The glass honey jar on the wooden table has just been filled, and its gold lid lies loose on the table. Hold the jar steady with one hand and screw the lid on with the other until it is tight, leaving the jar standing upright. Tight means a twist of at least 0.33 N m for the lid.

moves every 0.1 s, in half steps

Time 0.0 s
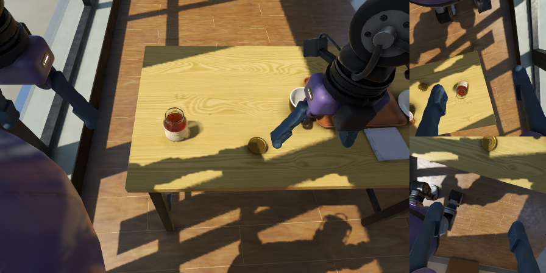C558 R547584304500600500600500503100e603546249 L448574304500600500400500497100e371532285

hold
R500504504 L502508504498498498500
R499512508 L505518509497492494500
R500526518e500516516 L508538519494482485500
R501540530e499518524 L513562532489470475500
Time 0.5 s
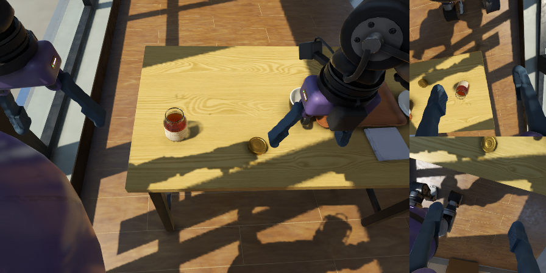C558 R547589307500600500600500503100e603548251 L450580307509600497401508486100e370536286

R500550542 L516574538483460466500
R497558546 L518572538482454460500
R497564548 L519568534480452458500
R501564550 L517562532480452458500
R501564550e490518535 L515560534482452458500e449562487
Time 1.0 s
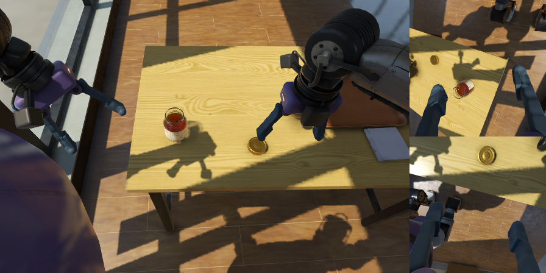C558 R547605321500600499600500503100e600550260 L454599317548587492426535443100e357555289

R499564548e488520537 L515556534482452458500
R499564548 L515554532480450458500
R499564550 L515552532480450458500
R499564548 L513552532480452458500
R499564548 L513554533482452458500
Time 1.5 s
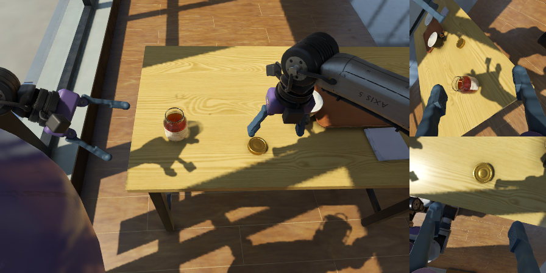C558 R546624334500600499600500503100e596555271 L458614327579561508478541411100e345572284

R499566546 L512554535482452460500
R500568542 L512556535480452458500
R500570538 L514558536480452458500
R499570532e485536529 L514558536482452460500e533474530
R499568524 L516560540482452460500e552480544
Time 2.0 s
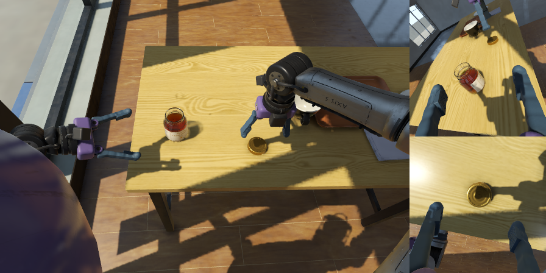C558 R546643345500600499600500503100e590562281 L462631336587532539533521408100e347579285

R502566518 L517568550484450462500e556536540
R499558514 L523574549485458466500e555574532
R499544506 L531572548488470477500e556580524
R502530500 L534556538494482485500e550564517
R500518500 L528534525e537536512
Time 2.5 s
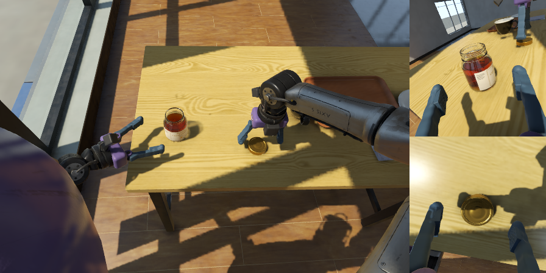C558 R546656347500600500600500503100e587569286 L469648348578518560561500421100e361595293

R498510500 L515518514
L506506505
hold
hold
hold
R500502500 L508500505
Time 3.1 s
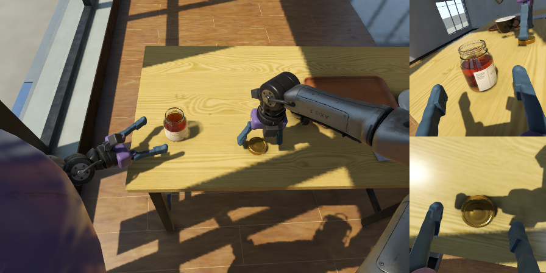C558 R546657347500600500600500503100e587569286 L471650349578518560561500421100e364597294

R500506500 L515502512
R502510502 L528506521
R502512502 L537508530
R500514500 L545510533
R500516500 L547510535
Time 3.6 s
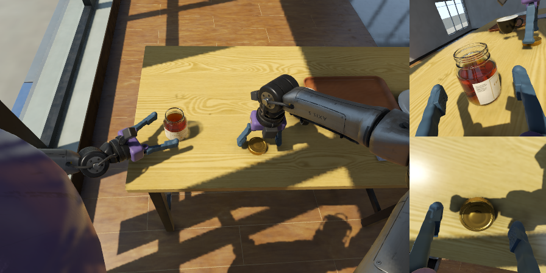C558 R546659347500600500600500503100e586570287 L479652355578517560561500421100e373600297

R500516500 L539508530
R500516500 L528506523
R500512500 L519504514
R500506502 L511502507
L504500504
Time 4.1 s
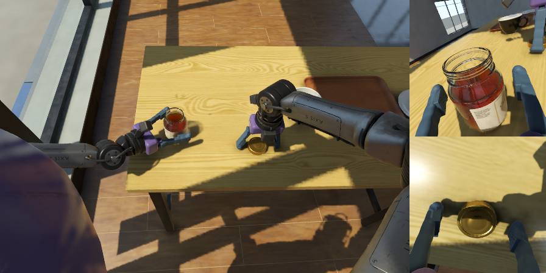C558 R546663347500600500600500503100e585572287 L487653361578517560561500421100e381603298

R500500500 L502500502
hold
hold
R500500500500500500460 L500500500500500500460
R500500500500500500460 L500500500500500500460
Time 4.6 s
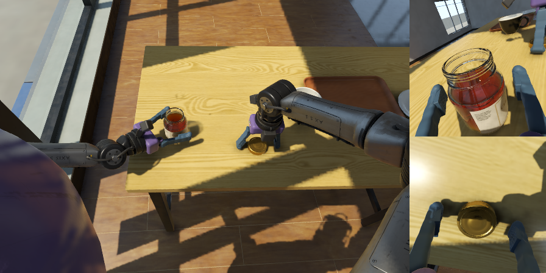C558 R546663347500600500600500503100e586572287 L487653361578518560561500421098e381603299

R500500500500500500460 L500500500500500500460
R500500500500500500460 L500500500500500500460
R500500500500500500460 L498500500500500500490
R500500500500500500490 L498500500500500500490e502494502
R500498500500500500490 L500500500500500500490
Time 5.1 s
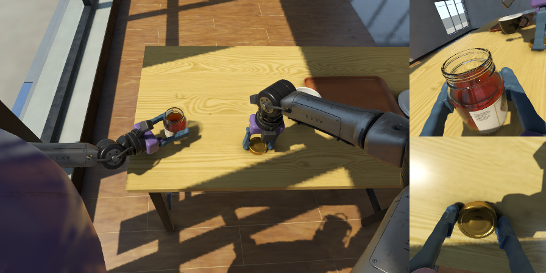C558 R546663347500600500600500503058e586572287 L487653361578517560561500421069e381602299

R498494502500500500490
R492486501
R484468502500498500500
R473450505500494500500
R465432506500488500500
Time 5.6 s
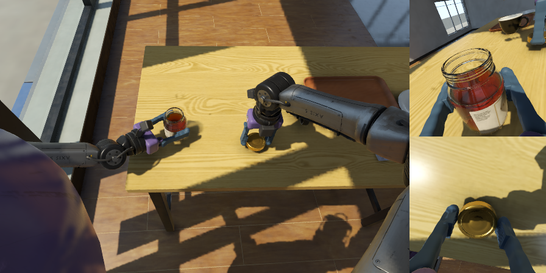C558 R544658348500600500600500505058e585569288 L487653361578517560561500421069e381602299

R457420508500484500500
R447420510498480500500
R436428511498476500500e463466522
R426442514500474500500e455470527
R418456516500474500500e446478533 L500500500
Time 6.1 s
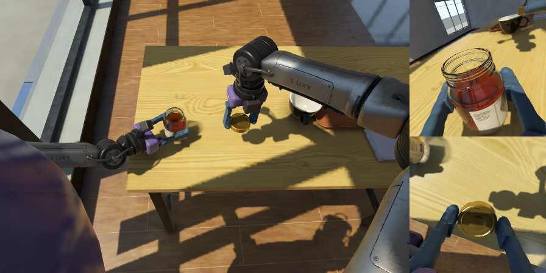C558 R527636351500600500597500526058e577561292 L487653361578517560561500421069e381602299

R410472517500474500500
R406486518500474500500
R404496518500476500500
R404500518500480500500
R408504518502484502500
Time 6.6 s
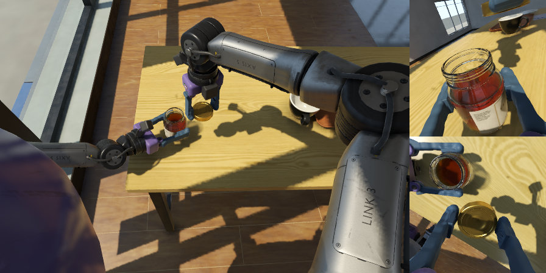C558 R503632355501600499589500546058e557560302 L487653361578517560561500421069e381602299

R414510517502486502500
R432516513e438510518
R451520509
R473516505
R492514501
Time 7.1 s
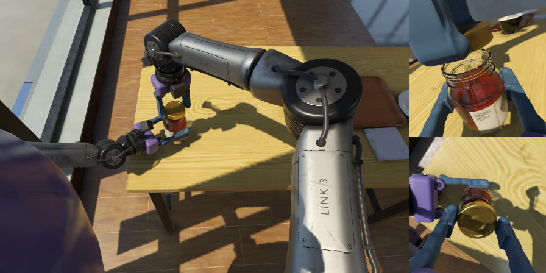C558 R484635359500600500585500553058e542564307 L487653361578517560561500421069e381602299

R500508500
hold
hold
R498506500
R498510500
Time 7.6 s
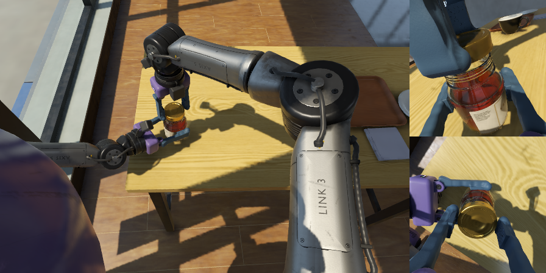C558 R483637359500600500585500553058e542565307 L487653361578517560561500421069e381602299

R498512500
R500512500
R500512500500504500500
R500510500500512500500
R500508500500524500500
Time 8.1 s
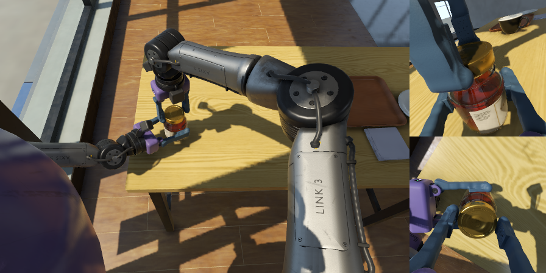C558 R483641359500600500588500547058e542566307 L487653361578517560561500421069e381602299

R500508500500536500500
R502506500500552500500
R502506500500570500500
R502506500500586500500e494488499
R500506500500598500500
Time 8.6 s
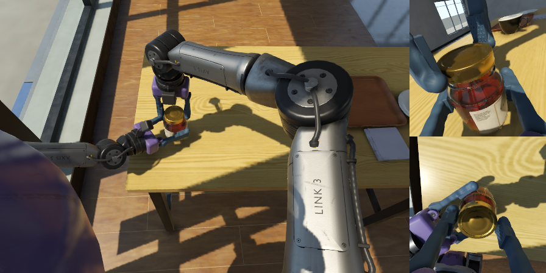C558 R483641359500600500599500485058e541565307 L487653361578517560561500421069e381602299

R500506500500602500500
R500506500500602500500
R500506500500600500500
R500506500500602500500e490486499
R500506500500602500500
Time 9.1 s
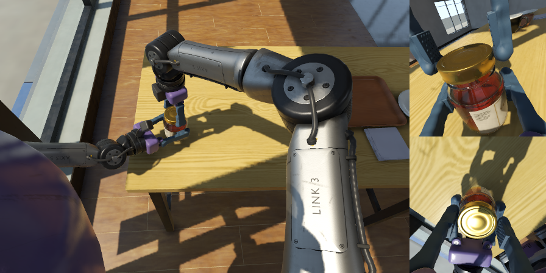C558 R484641359500600500544500410058e540561307 L487653361578517560561500420069e381602299

R500506500500602500500
R500506500500602500500
R498506500500602500500
R498506500500602500500e486486499
R498506500500602500500e496494498
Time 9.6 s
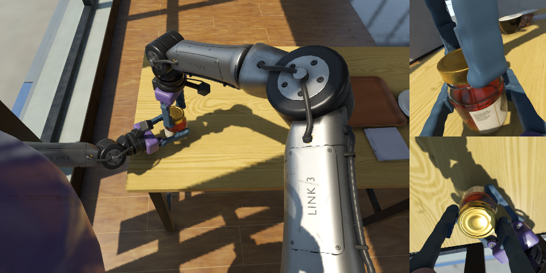C558 R484641358500600500451500413058e537558306 L487653361578517560561500420069e381602299

R498506500500602500500
R498506502500602500500
R498506502502602500500e504506500
R498506502502602500500
R500506502500602500500e500504500
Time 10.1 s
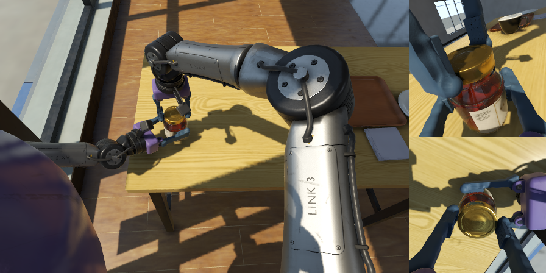C558 R483641358500600500400500491058e537558306 L487653361578518560561500421069e381602299

R498506502500602500500
R500506502500602500500
R500506502500602500500e498504502
R500506502500602500500e504510502
R500506502500598500500
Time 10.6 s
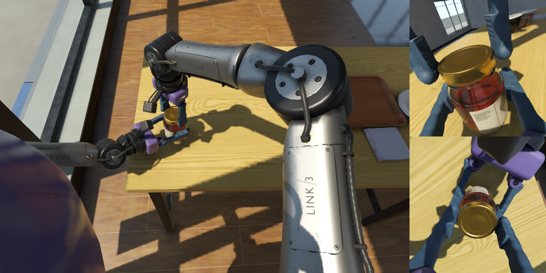C558 R483642358500600500429500570058e537558306 L487653361578518560561500420069e381602299

R500506502500582500500e500504500
R500506502500564500500e506510501
R500504502500538500500 L500500502
R500504502500516500500
hold
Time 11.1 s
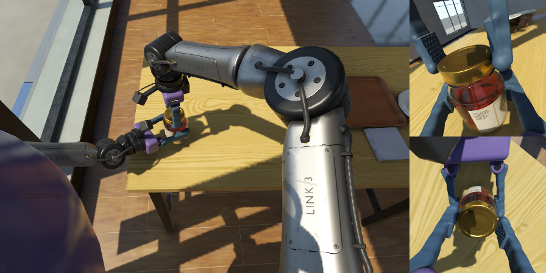C558 R483642358500600500468500595058e537558306 L487653361579518559560500420069e381602299

hold
R498504500500520502500
R498504500500538500500
R500502502500538500500
R502502502500530500500
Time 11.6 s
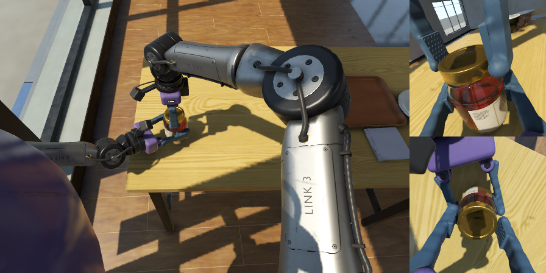C558 R483642359500600500489500599059e536558306 L487653361579518558559500419069e381603299

hold
R500502500502508500500
hold
R498502500500504500500
hold
R498502500500504500532 L500500502500496500531
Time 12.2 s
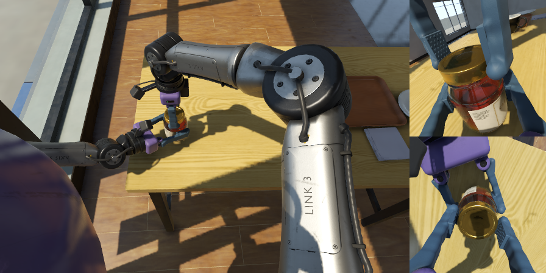C558 R483642359500600500493500600058e536557306 L487653361579518559560500420069e381603299

hold
hold
R500500500
hold
hold
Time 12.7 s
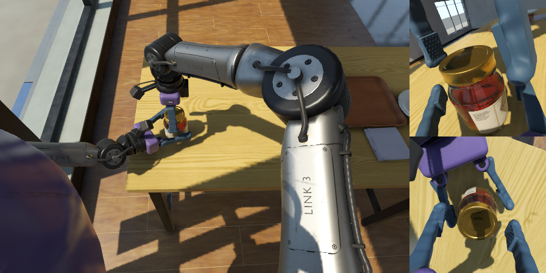C558 R483642358500600500495500600090e536558306 L487653361578517560561500421100e381602299

R500498500 L498500498
R500488500 L489500491
R500474500 L476498483
R500452496 L455492467
R503432488 L439488453
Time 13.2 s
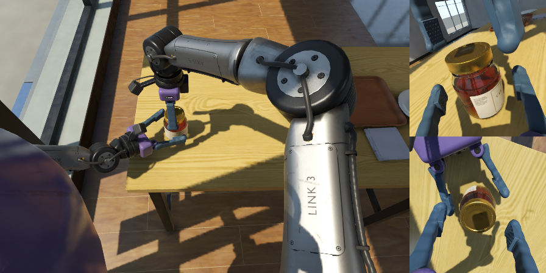C558 R483636358500600500495500600090e537554305 L481652357578518560561500421100e375601298

R508428477 L435478449e428468480
R511434469 L439468453
R511454473 L455474465
R506472483 L474482479
R503490490 L489490491
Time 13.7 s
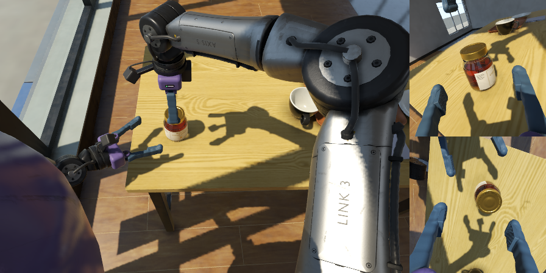C558 R485622352500600501495499600090e543544301 L468646346578518560561500421100e360594292

R502498498
hold
hold
hold
hold
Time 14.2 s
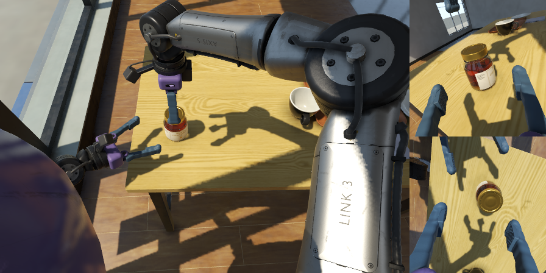C558 R486621351500600500495500600090e543544301 L467645346578518560561500421100e359593292

R500500500
hold
hold
hold
hold
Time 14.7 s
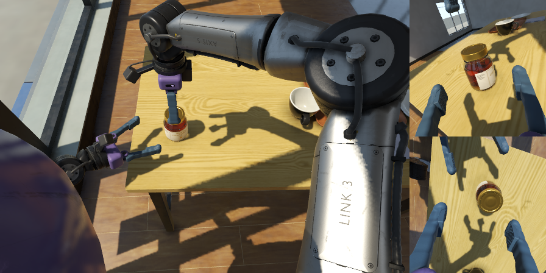C558 R486621351500600500495500600090e543544301 L467645346578518560561500421100e359593292

done
